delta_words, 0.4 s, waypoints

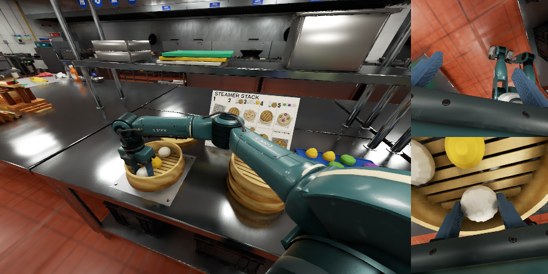R -237 417 374, 0 100 0, 96 0 -29, 53. L -523 75 -11, 0 100 0, 85 0 53, 110. Base. Head -32 34. Camera 1283, 0 56 83, 100 0 0

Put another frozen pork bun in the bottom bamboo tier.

R down 13 tipaway 0 open 15 L right 0 B500500500
